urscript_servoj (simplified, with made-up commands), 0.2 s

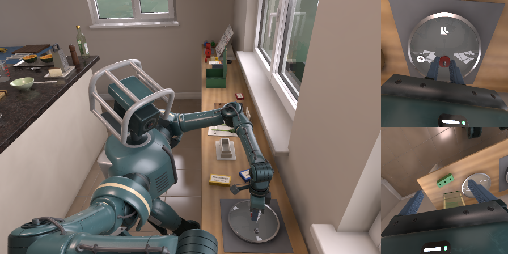R joints 8 127 3 94 128 -98 5, 339 -466 277, 0 0 -100, 0 100 0, 110. L joints 106 8 -107 83 108 -78 71, 463 -18 57, -1 0 -100, 0 100 0, 25. Torso joints 247. Base. Camera 389 -681 859, -19 82 -54, 98 21 -4
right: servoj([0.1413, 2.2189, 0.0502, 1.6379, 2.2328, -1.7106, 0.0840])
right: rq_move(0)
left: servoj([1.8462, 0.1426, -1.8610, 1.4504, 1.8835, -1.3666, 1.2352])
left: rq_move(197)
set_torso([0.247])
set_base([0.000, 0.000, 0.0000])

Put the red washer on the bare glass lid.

left: servoj([1.8454, 0.1427, -1.8614, 1.4514, 1.8821, -1.3652, 1.2360])
left: rq_move(162)
